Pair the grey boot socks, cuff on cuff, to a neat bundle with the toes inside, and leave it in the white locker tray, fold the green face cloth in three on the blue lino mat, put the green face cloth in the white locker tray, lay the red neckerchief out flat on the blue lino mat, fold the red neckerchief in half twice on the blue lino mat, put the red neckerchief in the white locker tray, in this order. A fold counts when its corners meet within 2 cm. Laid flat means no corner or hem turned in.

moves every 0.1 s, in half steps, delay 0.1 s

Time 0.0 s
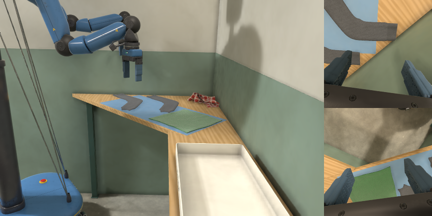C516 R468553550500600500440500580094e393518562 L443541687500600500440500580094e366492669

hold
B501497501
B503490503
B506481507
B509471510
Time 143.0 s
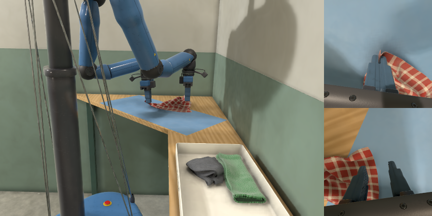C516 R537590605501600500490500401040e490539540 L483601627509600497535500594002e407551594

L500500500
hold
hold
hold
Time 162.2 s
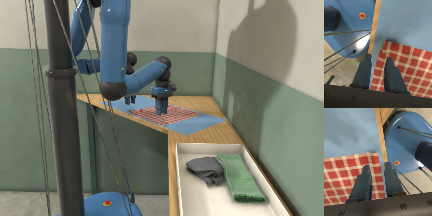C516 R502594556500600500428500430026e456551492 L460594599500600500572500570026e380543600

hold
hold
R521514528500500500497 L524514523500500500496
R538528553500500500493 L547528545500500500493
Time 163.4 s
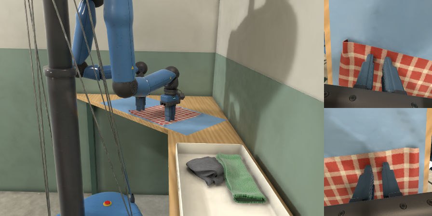C516 R513609570500600500428500430019e466551505 L473609611500600500572500570019e395548594

R489502488 L487504488
R476502477 L477502478
R469502470 L469502472
R466502468 L466502468
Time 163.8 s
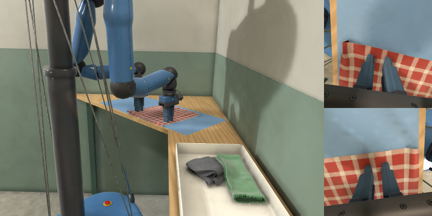C516 R510609567500600500428500430019e464552502 L470609608500600500572500570019e392547595

R469502470 L466502468
R472498473 L472498473
R482476483 L482478485
R497452497 L495452497
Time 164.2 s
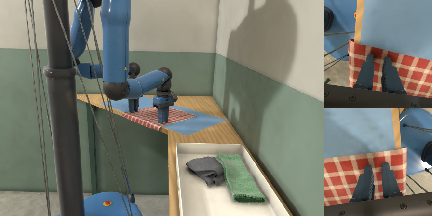C516 R503608561500600500428500430019e459551495 L463608602500600500572500570019e385545597

R512446510 L513446512
R528454527 L528454527
R550478549 L549478547
R568502565 L568502565500500500500
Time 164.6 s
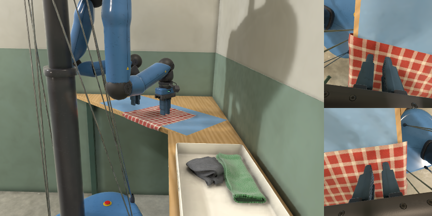C516 R508597565501600500428500430019e461552499 L467598606500600500572500570019e387546596

R576512574 L576512574
R576512574 L576512574
R573510572 L575510572
R570510569 L570510569
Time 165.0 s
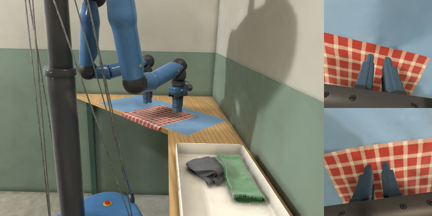C516 R524600581500600499428499430019e474550516 L484600622500600500572500570019e406551595

R557516555 L555518555
R539526538 L539526537
R518534518 L520534518
R503536503 L505536505
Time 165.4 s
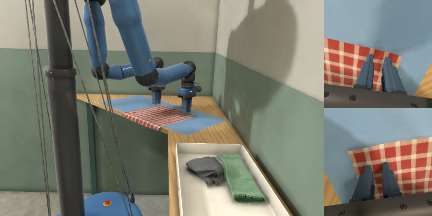C516 R535605592500600499428499430019e485545529 L495605633500600500572500570019e421552601

R498524498 L498522498
R500508500 L500506500
R510502510 L510504510
R524502523 L524504523
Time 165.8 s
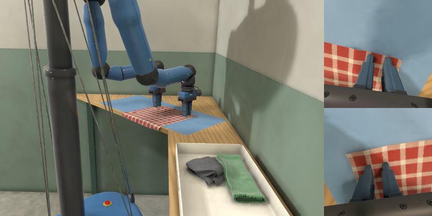C516 R536609592500600500428500430019e486544530 L496609633500600500572500570019e422551601

R531504530 L531504530
R531504530 L531504530
R529502528 L531504528
R526500525 L528500527
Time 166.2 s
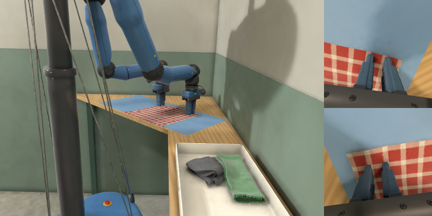C516 R542609598500600500428500430019e491540536 L502609639500600500572500570019e429551604

R518480517 L518480518
R505456505 L505456505
R490442492 L492442490
R476444477 L476444477
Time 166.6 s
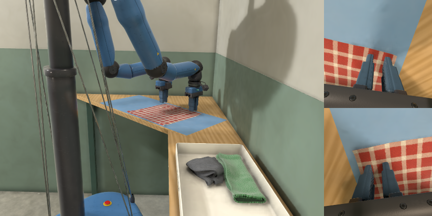C516 R545604601500600500428500430019e494537539 L505604642500600500572500570019e433550607

R456464456 L456464456
R435484438500500500503 L438484440500500500503
R427494430 L428494432
R427496430498500502504 L427496430500500500504
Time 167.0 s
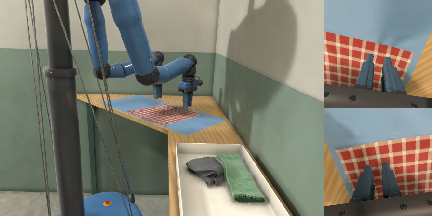C516 R534596590501600500428501430019e486544530 L494596632501600501572499570019e424551602

R427496430 L427496430
R427496430 L430496431
R427498430 L430496431
R427498430500500500503 L430496431498500500503
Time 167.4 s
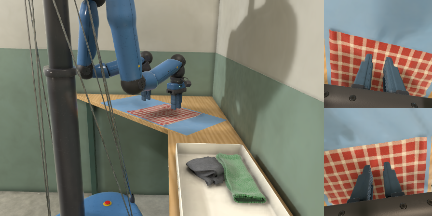C516 R518595575500600500428500430023e473550514 L478595616501600501572499570023e404550595

R427496430 L428496432
R432496435 L432496435
R459498462 L461498462
R487500488 L487500488
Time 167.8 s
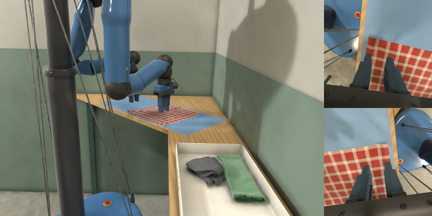C516 R503594561500600500428501430026e460551497 L463594602501600501572499570026e385545597

hold
hold
R502500500
hold
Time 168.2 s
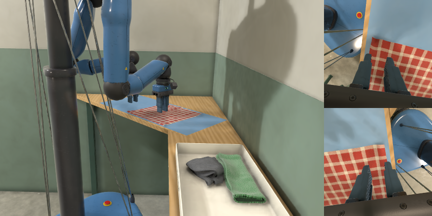C516 R503594561500600500428500430026e459551495 L463594602500600500572500570026e383545598

R497498497 L497500497
R497498497 L497500497
L500498498
hold
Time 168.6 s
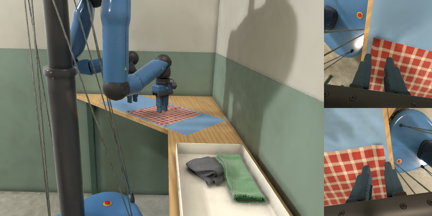C516 R503594560500600500428500430026e459551495 L462594601501600500572500570026e383544598

hold
hold
R531498528500500500503 L529498528500500500503
R561496556500500500504 L558498559500500500504
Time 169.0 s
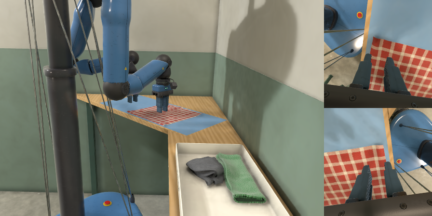C516 R503594560500600500428500430026e459551495 L463594602500600500572500570026e383544598

R576496565 L571498572
R576496565 L571496572500502502506
R574496566 L571496570
R571494564500500500504 L568494569
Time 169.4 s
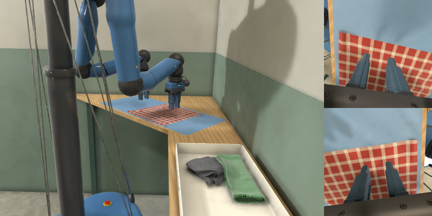C516 R520593575499600500428499430030e470551511 L479593618500600500572500569032e401550595

R571494562 L566494569
R571494562 L566494569502500500503
R571496564 L568496569
R574496566502502498504 L568496569
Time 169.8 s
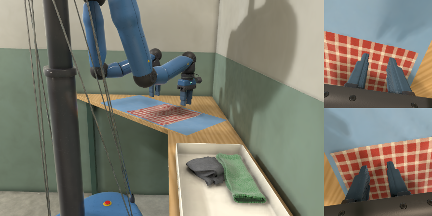C516 R536592589499600499428499430034e484546527 L494592633500600500572500569035e421552600

R573494564 L569496571
R566494559 L563494564
R541496536 L537494539
L511498512502500498503
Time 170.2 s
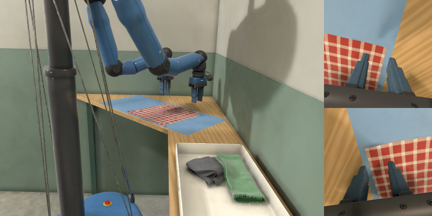C516 R550591601499600499428499431038e497535541 L507592646500600500572500569035e438549610

R498498498
hold
L498498498500500500500
hold
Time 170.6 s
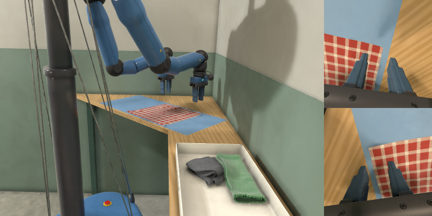C516 R551591602500600500428500431038e499534542 L508591648501600500572499569038e439549610

hold
hold
hold
hold
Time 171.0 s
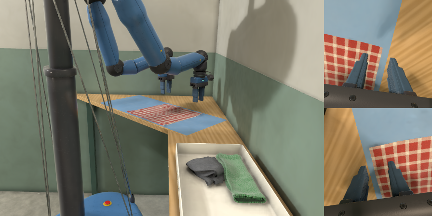C516 R551591603500600500428500431038e499534542 L508591648500600500572500569038e439549611

R504528499 L507528494
R513558501500498500500 L516558490500498500500
R515566501 L518566490
R513560501500498500500 L516560490500498500500
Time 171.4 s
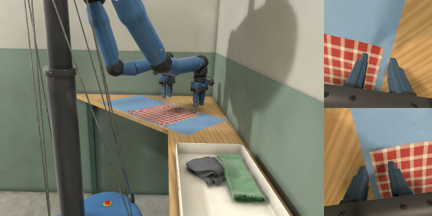C516 R553599603500600500428500430038e500533543 L510600646500600500572500570038e439549610

R506548501 L509548494
R502532500 L503534497
R500516498 L500516498
R498504498500500500491 L498504498500500500491
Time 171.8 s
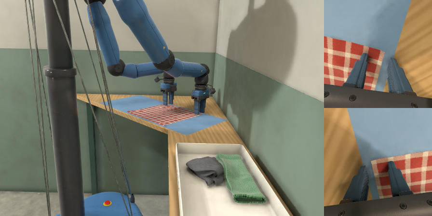C516 R554609603500600500429500430038e502530545 L512609645500600500571500570038e440548610

R495504497 L495504497
R495504495500500500482 L494504493500500500482
R492504492 L492504492
R490504490500500500473 L490504490500500500474
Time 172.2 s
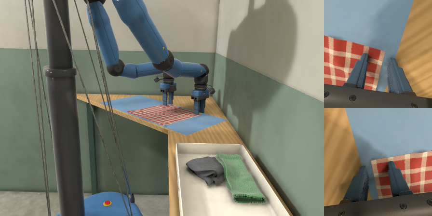C516 R554609603500600500429500430038e502530545 L512609645500600500571500570037e440548610

R490504490 L490504492
R492504492 L492504493
R495504495
hold
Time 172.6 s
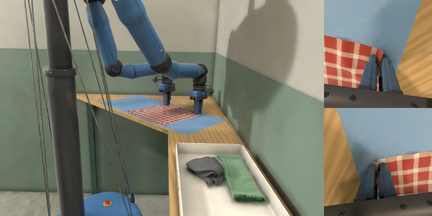C516 R552609600500600500429500430011e500533542 L510609643500600500571500570011e438549609

L496504499
R498504498500500500495 L496504499500500500494
R498504498500500500495 L498504498500500500494
R498504498500500500495 L498504498500500500494
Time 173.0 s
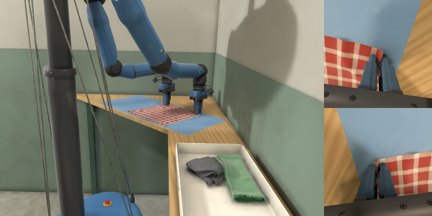C516 R552609600501600500429500430011e499533542 L510609643500600501571499570011e437549608

hold
hold
hold
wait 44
R495488497 L495488497
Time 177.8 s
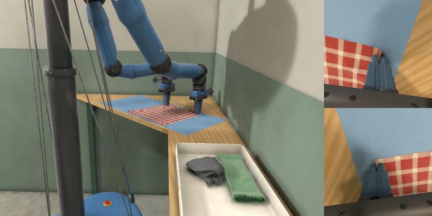C516 R551609600501600500429500430003e499534542 L509609643500600501571499570002e437549608

R487458488502500500500 L487458488502500498500
R480434484503500497500 L480434484503500495500
R477426480503500495500 L478428482503500495500
R482442483 L482444485
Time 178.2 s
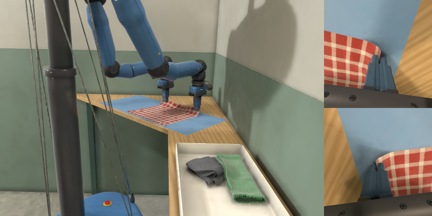C516 R549601599502600501429502430003e495538538 L507601641502600502571497570002e434550606

R492472492 L490474494
hold
hold
hold
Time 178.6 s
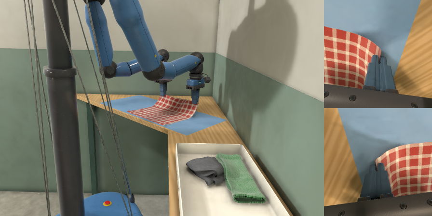C516 R547593596503600502429504430003e493540535 L505594639503600502571496570002e431550605

hold
hold
hold
L500498500
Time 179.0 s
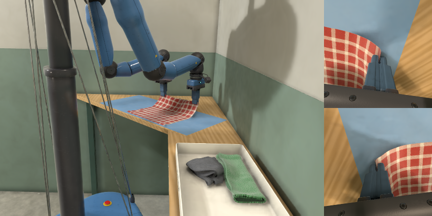C516 R547593596503600502429503430003e493540535 L505594639503600502571496570002e432550605

hold
hold
hold
R473478477503500497500 L473478477503500495500
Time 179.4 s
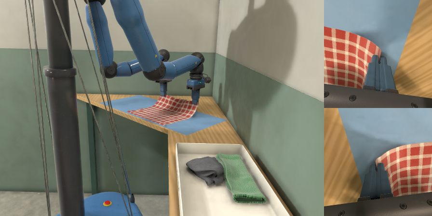C516 R547593596503600502429503430003e493540535 L505593639503600502571496570002e432550605

R447456454505500495500 L447456456506500490500
R434454441505500495500 L433454445506500490500
R429462440503500497500 L430462442505500493500
R429478440503500497500 L430478442503500495500
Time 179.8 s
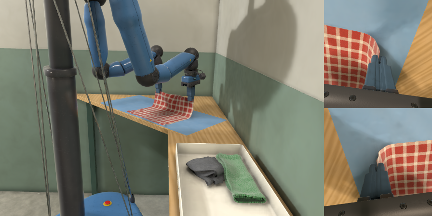C516 R538586589506600505429508430003e484546526 L496586632508600506571490570002e420552600

R429492440503500495500 L432492441502500500500
R431506439503500495500 L432506441
R431518439503500497500 L432518443
R434532443503500497500 L435532447502498498500
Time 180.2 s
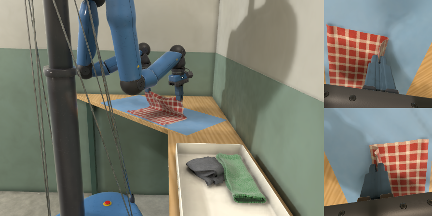C516 R523584575509599508429512430003e470551511 L481584619510599508571487570002e401550595

R441540447 L442540451503500497500
R455544461502500498500 L455544461503500497500
R470546474502500498500 L468544474503500495500
R480546482502498498500 L478544484
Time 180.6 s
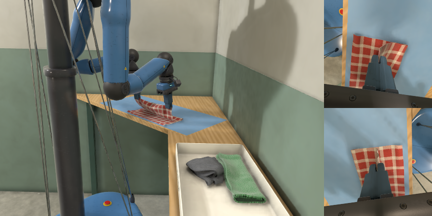C516 R510592564512599510430515431003e458551495 L468592608512599511570484570002e382544597

R484546485503500497500 L485544487502500498500
R487544487503500497500 L487542487502500498500
R487540488502500498524 L487538488502500498524
R490524492 L490524494
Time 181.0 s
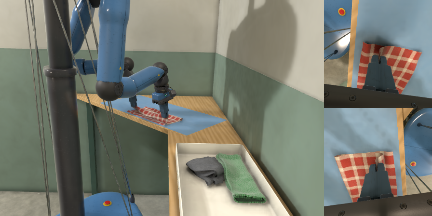C516 R506602561514598512430518431003e454550487 L464602605514598512570482569002e376541602

hold
L500500500
hold
hold
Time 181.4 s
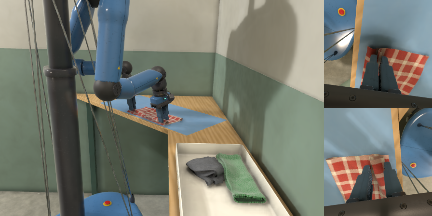C516 R505605560514598512430519431027e453550486 L463605604515598513569481569015e375540603

L500498498498500502500
R494496493490500510500 L494494493490500510500
R487492487480500523500 L487492488480500521500
R485492487475500528500 L484494485475500528500
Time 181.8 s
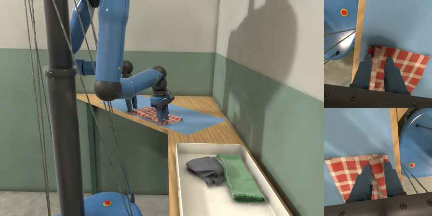C516 R504605559511599509430514430027e454550487 L462605603511599509570486570026e376541601

R484496485477500526500 L486498483477500526500
R482512482485500516500 L484514481487500515500
R479528480 L479528480
R484522485 L483520487
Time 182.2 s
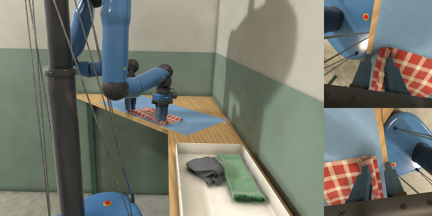C516 R501605555494600494429492430027e458551494 L459605600495600494571508570026e382544597

R495502495 L493502495
R505472503503500497500 L505472503503500497500
R510448510507500494500 L510448508505500495500
R510438510508500492500 L510438510507500492500
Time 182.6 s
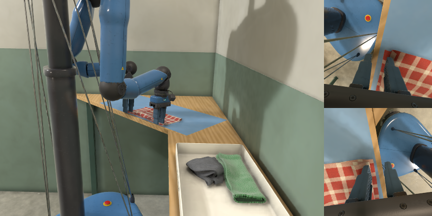C516 R499605554495600495429493430027e456551492 L457605598495600495571507570026e380543598

R508440508507500492500 L508440508508500492500
R503464505505500495500 L503462505
R500488502
hold
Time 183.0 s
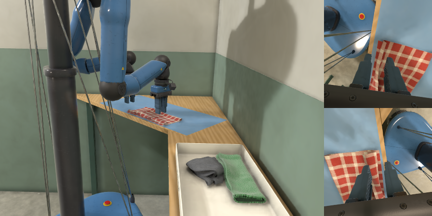C516 R501594556500600500429500430027e456551491 L459594600500600500571500571026e379543599

hold
L502500500
hold
R500500502 L502500500
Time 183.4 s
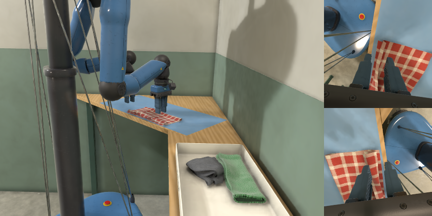C516 R501594556500600500429500430027e456551491 L459594600500600500571500571026e379543599

hold
R500500502 L502500502
hold
L500500500
